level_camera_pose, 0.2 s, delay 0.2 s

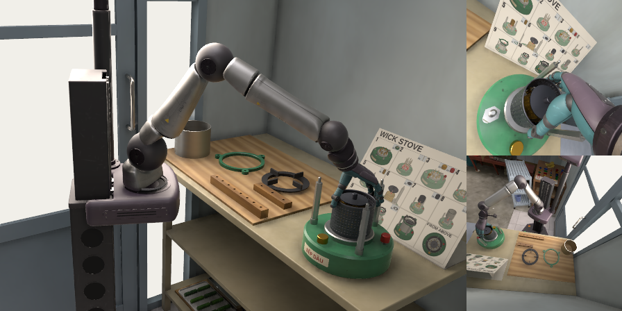R 370 609 1240, 0 100 0, 92 0 40, 96, tips 16 -19 119, 22 113 120, 4 110 125, -12 106 122, -28 103 103. Base. Camera 776, 2 37 93, 100 -6 0
R593652560500600500592500540096t500500500i500500500m500500500r500500500l500500500 B500500500

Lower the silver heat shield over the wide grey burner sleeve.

R592642560t499496498i500504497m500508494r500511493l500509493
